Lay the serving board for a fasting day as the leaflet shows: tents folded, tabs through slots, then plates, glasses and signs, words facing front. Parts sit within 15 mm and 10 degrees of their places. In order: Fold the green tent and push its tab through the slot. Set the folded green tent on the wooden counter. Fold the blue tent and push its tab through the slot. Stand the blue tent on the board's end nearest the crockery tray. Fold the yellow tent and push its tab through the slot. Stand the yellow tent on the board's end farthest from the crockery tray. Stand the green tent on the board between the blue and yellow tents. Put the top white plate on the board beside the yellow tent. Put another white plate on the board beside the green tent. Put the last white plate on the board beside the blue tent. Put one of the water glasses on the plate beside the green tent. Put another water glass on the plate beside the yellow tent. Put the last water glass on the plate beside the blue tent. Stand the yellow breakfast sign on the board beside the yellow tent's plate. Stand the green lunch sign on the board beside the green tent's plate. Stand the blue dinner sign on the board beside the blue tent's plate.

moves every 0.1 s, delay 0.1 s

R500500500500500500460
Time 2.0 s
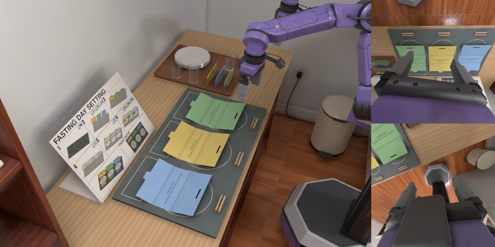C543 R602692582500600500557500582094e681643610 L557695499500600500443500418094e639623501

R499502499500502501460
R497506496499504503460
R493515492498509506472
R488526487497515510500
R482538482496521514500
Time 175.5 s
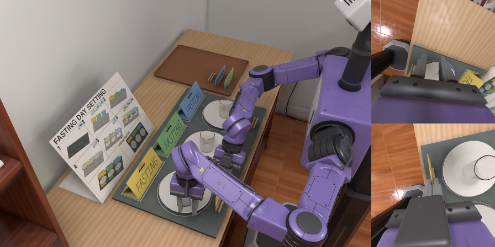C543 R531745434482589457408500540005e576707533 L502733403501599489403503525032e567684356

R500528496
R499521500
R500516501
R500511501
R500507501
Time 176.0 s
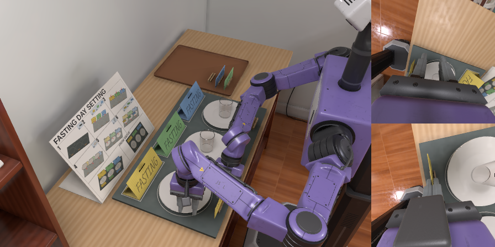C543 R531758430481588457409500540005e578712530 L502733403501599489403503525032e567684356

R500504500
R500502500500500500517
hold
hold
hold
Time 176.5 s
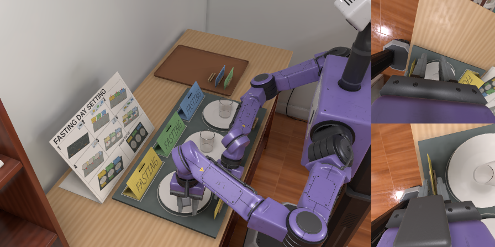C543 R531760430481588457409500540022e578713529 L502733403501599489403503525032e567684356

hold
hold
R501496502
R501492504
R503484509
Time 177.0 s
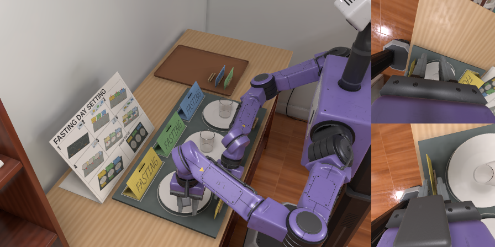C543 R531760430481588457409500540022e578713529 L502733403501599489403503525032e567684356

R505476514
R507470523501500499500
R508466533502500499500
R508467546504500498500
R508468556506500497500
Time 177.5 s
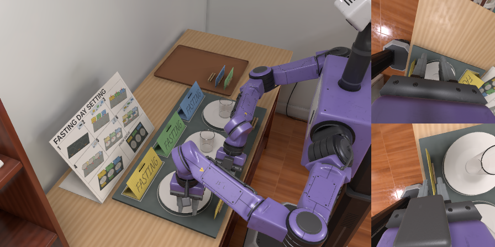C543 R533749438481589458409500541022e577710537 L502733403501599489403503525032e567684356

R508473565508500496500
R508476570508500496500
R508482574509500496500
R508487576509500496500
R508492577510500495500
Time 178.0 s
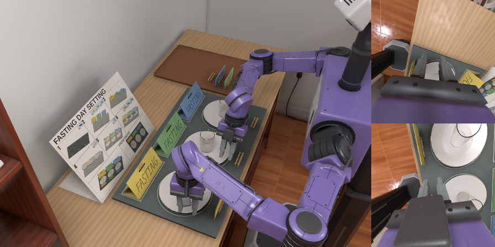C543 R537739464485593467409500541022e578702556 L502733403501599489403503525032e567684356

R508494578510500495500
R509496579510500495500
R509497579509500495500
R509497579509500495500
R509497579510500495500
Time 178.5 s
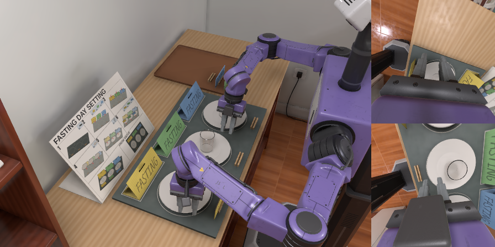C543 R540737495490597478409500541022e587695576 L502733403501599489403503525032e567684356

R509497579510500495500
R509498579510500495500
R508500578510500496500
R508502579510500496500
R509503579510500496500
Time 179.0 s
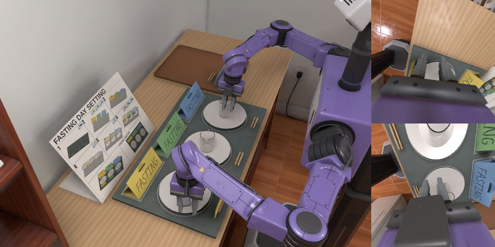C543 R544736526496599491409500541022e601689591 L502733403501599489403503525032e567684356

R509503579509500495500
R509503579509501495500
R508504579509501495500
R508504579510501496500
R508505579510500496500
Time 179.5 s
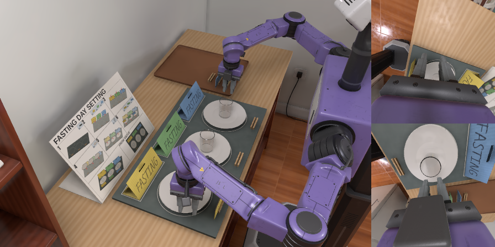C543 R547737553501600501409500541022e616684600 L502733403501599489403503525032e567684356

R509508578510500496500
R509511578510500496500
R508517576510500496500
R508522574509500496500e515508505
R507524568508500496500e512510504
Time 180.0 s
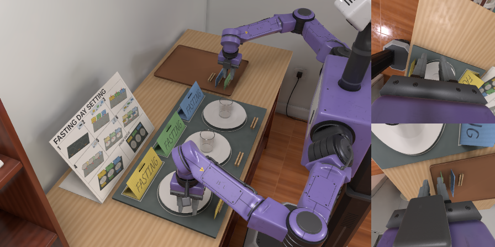C543 R551742586506599515409500541022e627682604 L502733403501599489403503525032e567684356

R507524560507500497500e509509503
R505519546506500498500
R504514532505500498500
R502508518
R501504509
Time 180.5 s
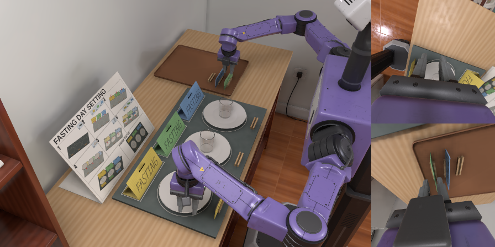C543 R554749605510597522409500541022e631685605 L502733403501599489403503525032e567684356

hold
hold
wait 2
R501503501
R501507502
R502514504
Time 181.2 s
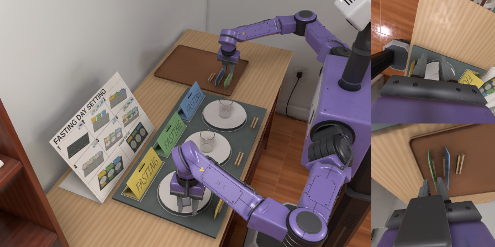C543 R554750608511597524409500541022e630685605 L502733403501599489403503525032e567684356

R502520506
R503524507
R503525508
R503521507
R502515505
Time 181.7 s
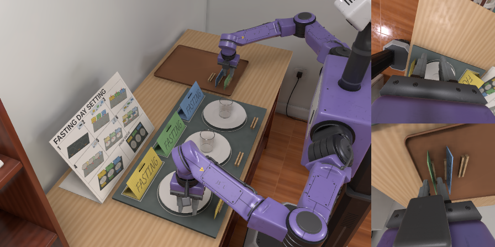C543 R555757610511597524409500541022e631688605 L502733403501599489403503525032e567684356

R501509502
hold
hold
hold
R500500500500500500478
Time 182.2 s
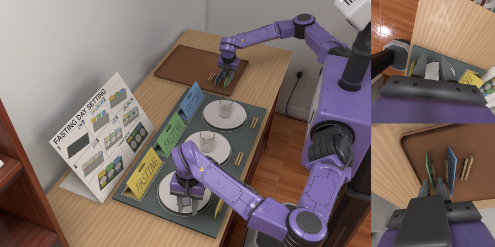C543 R555762611511597524409500541022e631689605 L502733403501599489403503525032e567684356

hold
hold
hold
R500499500
R500495500
R500489500
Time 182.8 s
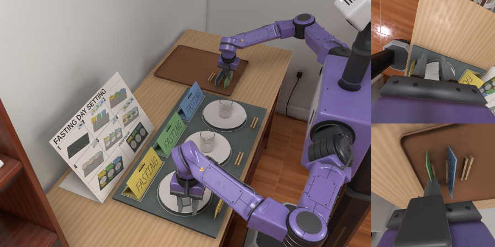C543 R555762611511597523409500541001e631689605 L502733403501599489403503525032e567684356

R500475500
R500464500
R500460500
R501466500
R500478500
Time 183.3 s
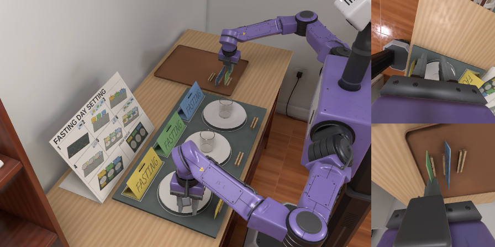C543 R555751611511597524409500541001e632686606 L502733403501599489403503525032e567684356

hold
hold
hold
hold
R501495497
R501490492
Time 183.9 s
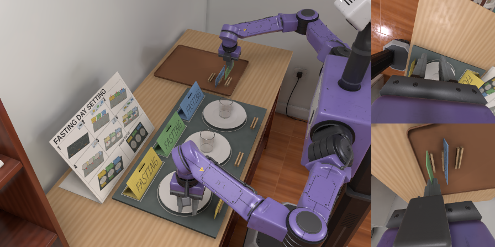C543 R555747611511597524409500541001e632684606 L502733403501599489403503525032e567684356

R500479483
R500469474
R500459464
R500454456
R500456448
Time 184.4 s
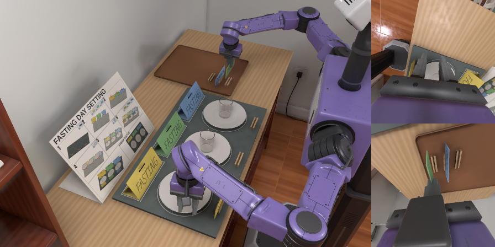C543 R555738604511597524409500541001e632681605 L502733403501599489403503525032e567684356

R501462442
R501472437
R501481432
R500489428e469495488
R500493426
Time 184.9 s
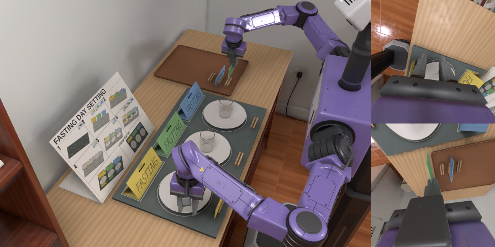C543 R555724582511597524409500541001e626674603 L502733403501599489403503525032e567684356

R500495425
R501496425
R501498425
R501500425
R501502424
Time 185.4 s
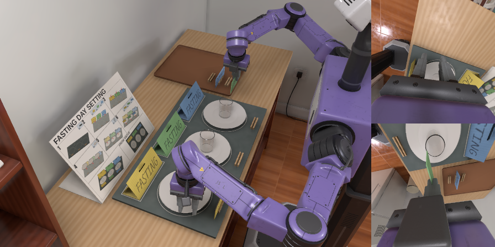C543 R554722552511596524409500541001e611672596 L502733403501599489403503525032e567684356

R501503424
R501505424499499501500
R501506424
R501508426
R501512428
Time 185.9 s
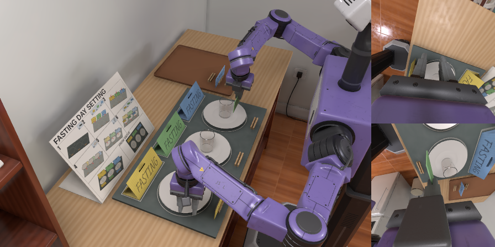C543 R554723523510596524409500541001e593674581 L502733403501599489403503525032e567684356

R500521432
R500531437
R500541443
R501549448
R501552456
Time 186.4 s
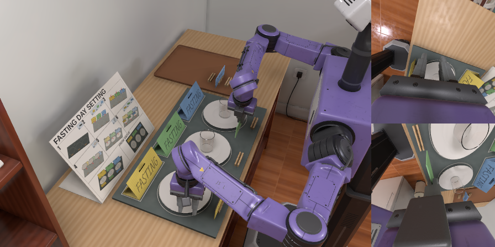C543 R554731497511596524409500541001e579680561 L502733403501599489403503525032e567684356

R501552463
R500547474
R500541483
R500534492
R500527497
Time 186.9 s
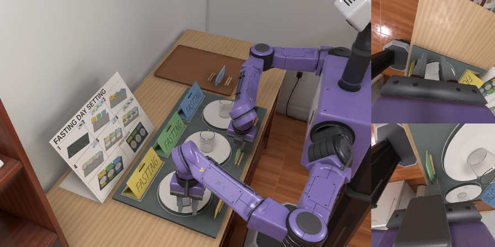C543 R554749483511596524409500541001e575693549 L502733403501599489403503525032e567684356

R500520499
R500515499
R500510499
R500507500
hold
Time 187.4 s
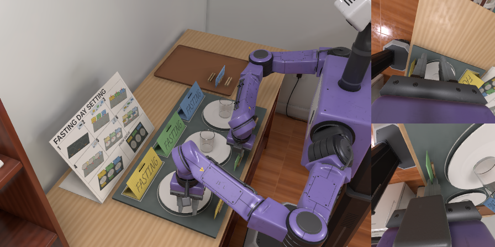C543 R554759482510597524409500541001e576698548 L502733403501599489403503525032e567684356

R500502501500500500521
hold
R500500500
hold
hold
hold
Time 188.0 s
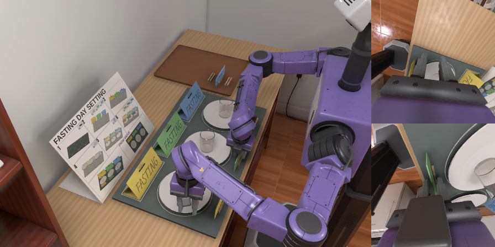C543 R554760482511597524409500541022e576699548 L502733403501599489403503525032e567684356

R500496499
R499491498
R498482497500499500500
R498474497500498499500
R497467503499494498500
R496462512498488495500
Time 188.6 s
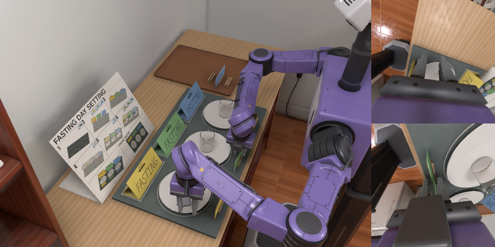C543 R553754481510597524408500539022e575696547 L502733403501599489403503525032e567684356

R495462529497478492500
R495463543495469489500
R495469557494462486500
R495474566494458484500
R495482571494454483500
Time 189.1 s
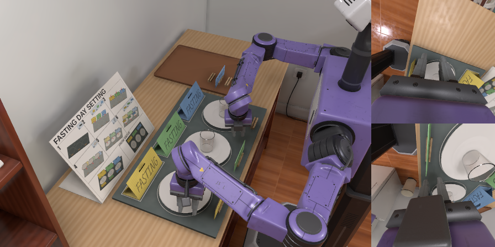C543 R551740495514596522401513505022e577685557 L502733403501599489403503525032e567684356

R495487574493452482500
R495491576493451481500
R495493577493451481500
R494494577493451482500
R494495577493451482500
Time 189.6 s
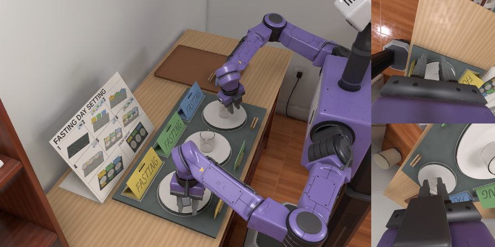C543 R550735524522595524425532443022e588674575 L502733403501599489403503525032e567684356

R494497577493451482500
R494499578493451482500
R494501579493451482500
R493503579493451482500
R493504579493450482500
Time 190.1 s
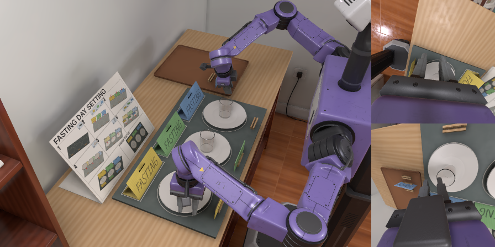C543 R547734554526592530486534407022e599665584 L502733403501599489403503525032e567684356

R493505578493450482500
R493507577494451482500
R493511576494452482500
R493518574494454483500
R493526571494456484500
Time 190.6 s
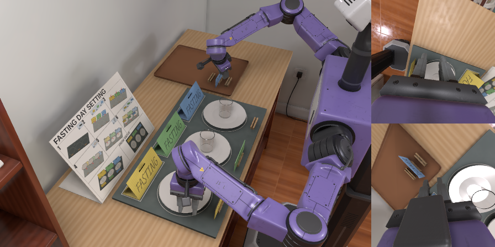C543 R545737584524589538554520418022e607662589 L502733403501599489403503525032e567684356

R494530564495460486500
R495531555496465488500e503518510
R496526541497474491500e502516508
R497519528498482494500
R498511516499489496500
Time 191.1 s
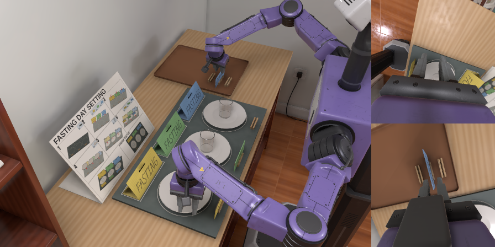C543 R543748606520588542588502452022e609667593 L502733403501599489403503525032e567684356

R499506508
hold
hold
hold
R500503502
R501507504
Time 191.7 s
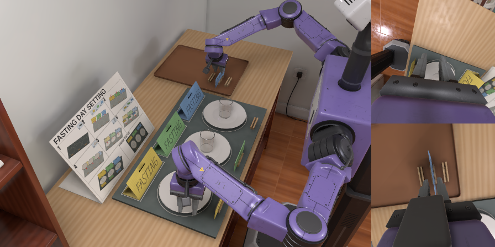C543 R543750609520588543591500459022e609669594 L502733403501599489403503525032e567684356

R502514508
R504520511500499500500
R505525513
R505526513
R504522511
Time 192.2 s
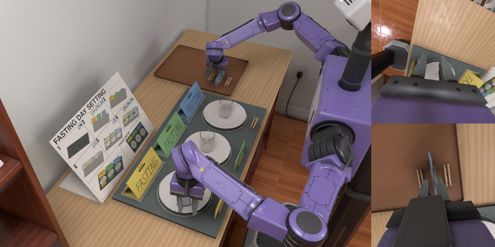C543 R544756613519588543591500459022e609672594 L502733403501599489403503525032e567684356

R502515508
R501509504
hold
hold
hold
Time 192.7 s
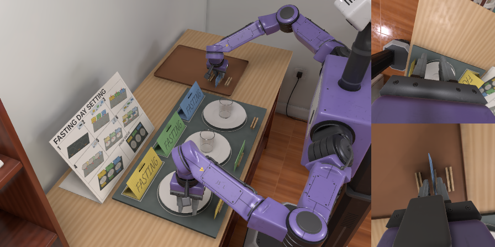C543 R545761615519588543591500459022e609675595 L502733403501599489403503525032e567684356

R500500500500500500478
hold
hold
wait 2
R501496500
R501489500
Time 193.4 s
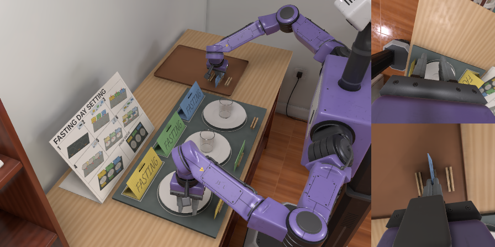C543 R545762615519588543591500459005e609675595 L502733403501599489403503525032e567684356

R501475500
R500463500
R500460500
R500466500
R500478500
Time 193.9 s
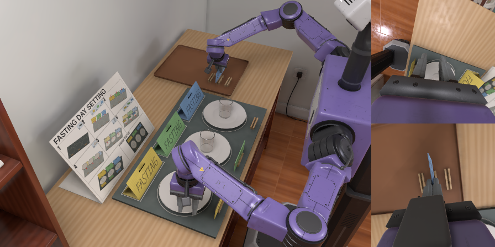C543 R545754616519588543591500460005e611670595 L502733403501599489403503525032e567684356

R500489501500500500500
hold
hold
hold
hold
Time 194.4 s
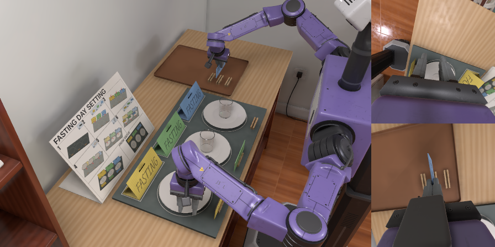C543 R545747616519588543591500460005e612667595 L502733403501599489403503525032e567684356

R502500495
R505500488
R510500476
R515500463
R520500450
R524500441
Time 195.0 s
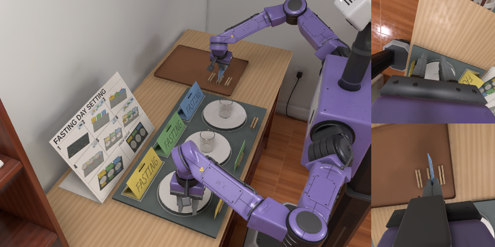C543 R548747608518588543592501460005e614666595 L502733403501599489403503525032e567684356

R526500436e503494499
R528500433
R528500432
R528500432
R528500432
